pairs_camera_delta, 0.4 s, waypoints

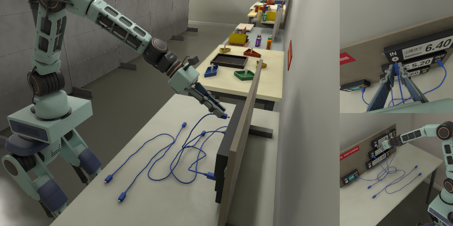R 159 -11 848, 74 68 2, -38 44 -81, 14. Base. Camera 666, 2 -88 -48

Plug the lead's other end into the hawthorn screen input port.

position x=+10 y=+2 z=-5 rotation rx=+0.2 ry=+0.2 rz=-0.4 grip=-6
